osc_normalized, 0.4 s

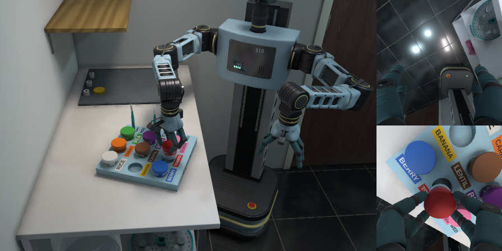R 607 -124 917, -1 0 -100, -38 -93 0, 40, tips 19 -26 131, 19 30 131, -19 28 130, -19 -25 131. L 532 238 948, 0 0 -100, 0 -100 0, 112, tips 19 66 131, 19 -66 131, -19 -66 131, -19 66 131. Base. Camera 1452 313 1676, -75 -33 -58, -42 91 2

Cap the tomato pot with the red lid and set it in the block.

[0.012, -0.006, -0.003, 0.000, 0.000, 0.000, 0.56, 0.000, 0.000, 0.000, 0.000, 0.000, 0.000, 0.000, 0.000, 0.000, 0.000, 0.000, 0.000, 0.000, 0.000, 0.000, 0.000, 0.000, 0.000, -1.00, 0.000, 0.000, 0.000, 0.000, 0.000, 0.000, 0.000, 0.000, 0.000, 0.000, 0.000, 0.000, 0.000, 0.000, 0.000]
